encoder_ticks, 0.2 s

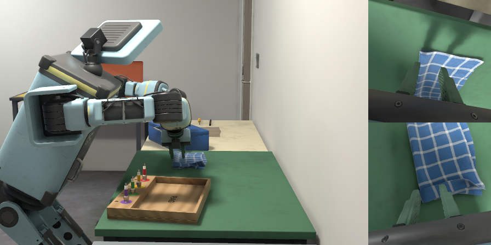R joints 123 1 -104 97 -94 45 7, 414 177 54, 4 51 -86, 100 0 5, 34. L joints 105 88 -83 113 -75 73 -70, 408 411 54, 5 -35 -94, 100 0 6, 34. Torso joints 387. Base. Camera 506 -1806 557, -3 98 -18, 100 3 0
3451,2058,862,3149,983,2562,2132,34,3239,3051,1105,3331,1194,2883,1257,34,387,0,0,2048

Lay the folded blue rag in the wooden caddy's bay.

3455,2054,854,3167,956,2558,2165,34,3231,3065,1102,3345,1193,2871,1252,34,387,0,0,2048
